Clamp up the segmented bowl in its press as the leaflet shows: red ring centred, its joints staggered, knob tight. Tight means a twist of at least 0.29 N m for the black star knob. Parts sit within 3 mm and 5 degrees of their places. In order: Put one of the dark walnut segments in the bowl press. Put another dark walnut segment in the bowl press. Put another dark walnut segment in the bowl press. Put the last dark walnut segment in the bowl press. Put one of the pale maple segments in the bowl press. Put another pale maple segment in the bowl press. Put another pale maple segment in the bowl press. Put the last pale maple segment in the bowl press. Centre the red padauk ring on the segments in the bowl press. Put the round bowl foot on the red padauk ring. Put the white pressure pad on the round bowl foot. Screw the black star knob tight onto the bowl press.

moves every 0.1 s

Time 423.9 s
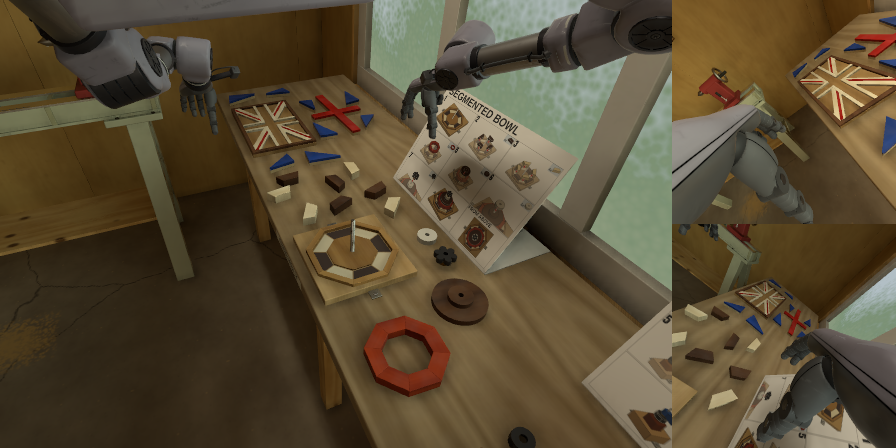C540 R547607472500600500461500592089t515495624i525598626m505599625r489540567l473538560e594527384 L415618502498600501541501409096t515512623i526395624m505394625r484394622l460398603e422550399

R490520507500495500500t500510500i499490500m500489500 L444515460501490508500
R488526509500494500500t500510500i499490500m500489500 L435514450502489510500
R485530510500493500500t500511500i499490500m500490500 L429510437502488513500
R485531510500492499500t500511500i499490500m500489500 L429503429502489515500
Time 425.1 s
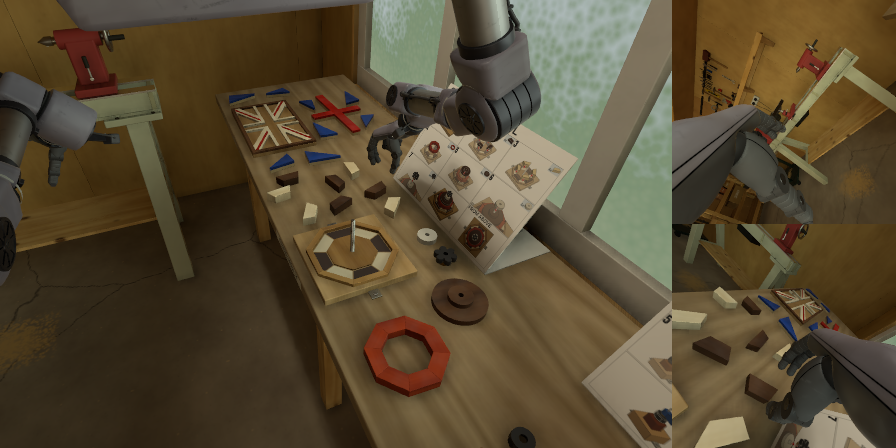C540 R530642485500600500436500577047t515516624i523578626m505578625r489540566l473538559e556560395 L356599428444582510549542424096t515512623i526395624m505394625r484394622l460398603e406562322

R493515506500496499500 L504469476503504507500
R494513504500497500500 L504479484502503504500
R497508504 L503489493501501502500
R499503502 L502496497
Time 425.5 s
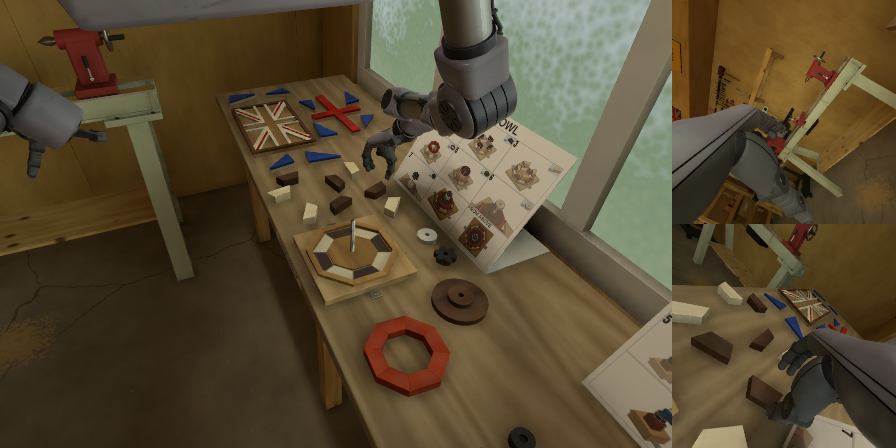C540 R528648487500600500432500574047t515516624i523577626m505578625r489540566l473538559e551561400 L358589420439578515542548423096t515512623i526395624m505394625r484394622l460398603e403558311

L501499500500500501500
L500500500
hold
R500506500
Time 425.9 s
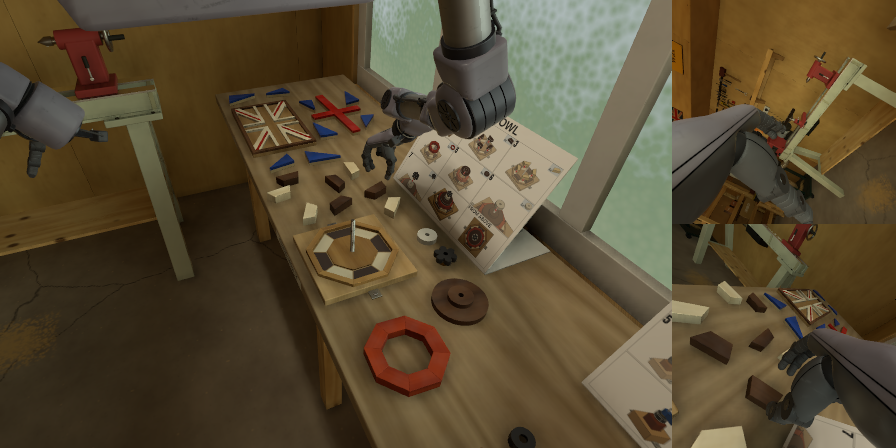C540 R528648487500600500432500574047t515516624i523577626m505578625r489540566l473538559e551561400 L358588420439577515542548423096t515512623i526395624m505394625r484394622l460398603e403558311

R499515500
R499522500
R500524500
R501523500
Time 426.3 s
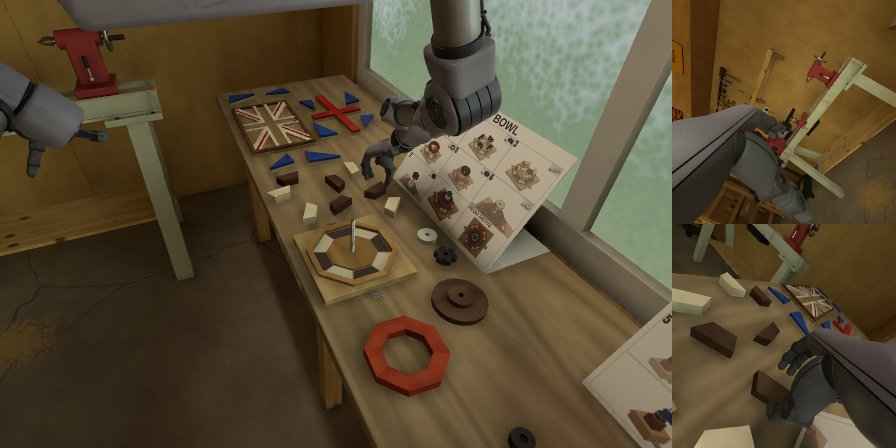C540 R528656487500600500432500574047t515516624i523577626m505578625r489540566l473538559e546562404 L358588420438577515542548423096t515512623i526395624m505394625r484394622l460398603e403558311

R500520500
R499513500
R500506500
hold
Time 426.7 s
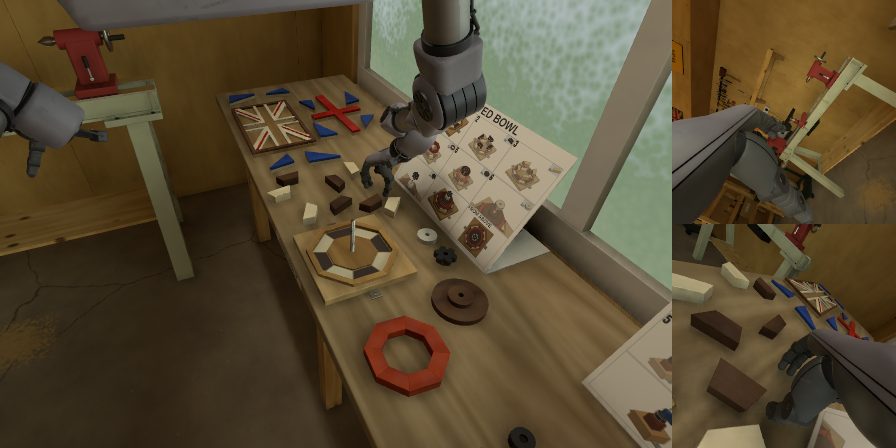C540 R527662487500600500432500574047t515516624i523577626m505578625r489540566l473538559e543562409 L358588420439577515542548423096t515512623i526395624m505394625r484394622l460398603e403558311

hold
R500498500
R500487499
R499476494501500500500
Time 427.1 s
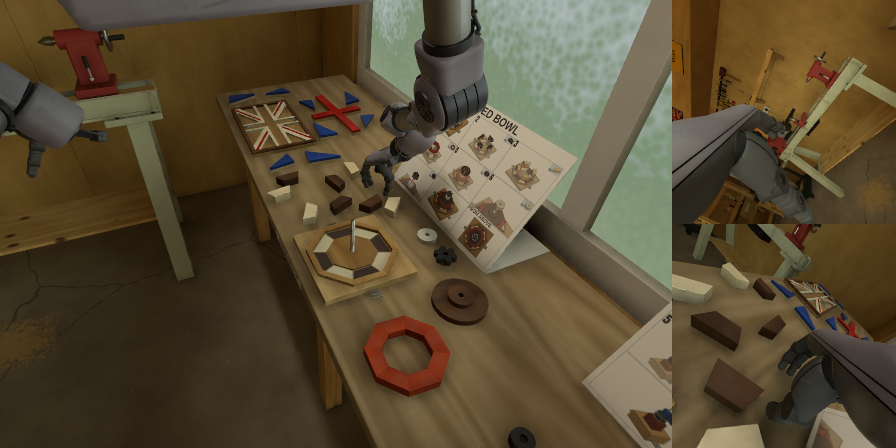C540 R527660487500600500432500574047t515516624i523577626m505578625r489540566l473538559e544562407 L358588420439577515542548423096t515512623i526395624m505394625r484394622l460398603e403558311

R495472479501501500500
R490474464500502500500
R489481462
R492488471500502501500
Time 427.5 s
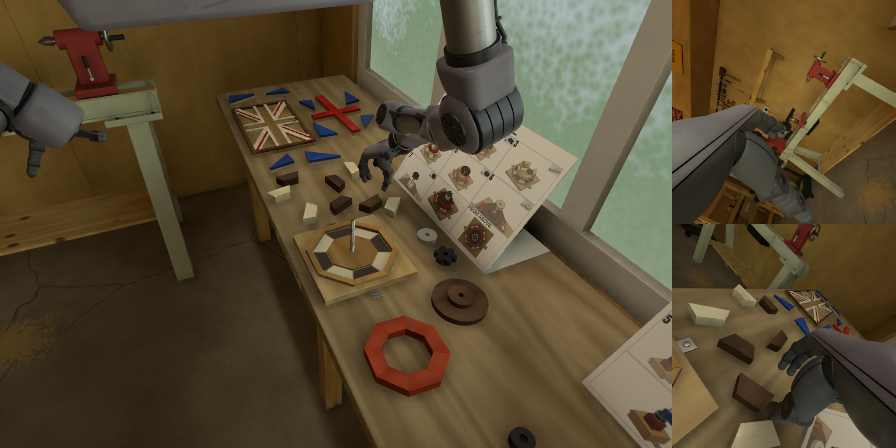C540 R524649475501600500434500575047t515516624i523577626m505578625r489540566l473538559e551562388 L358589420439578515542548423096t515512623i526395624m505394625r484394622l460398603e403558311

R496494486
hold
hold
hold
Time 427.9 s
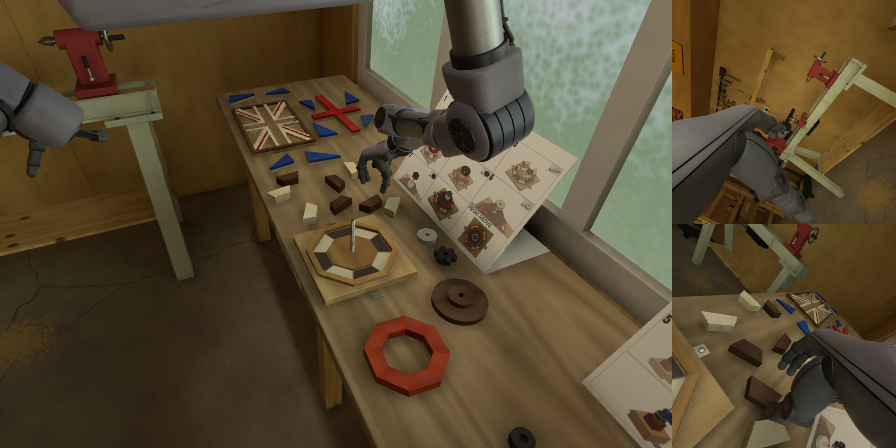C540 R523647472500600501435499576047t515516624i523577626m505578625r489540566l473538559e552562384 L358588420439577515542548423096t515512623i526395624m505394625r484394622l460398603e403558311

R499510500
R499519500
R499524500
R500524500500501499500
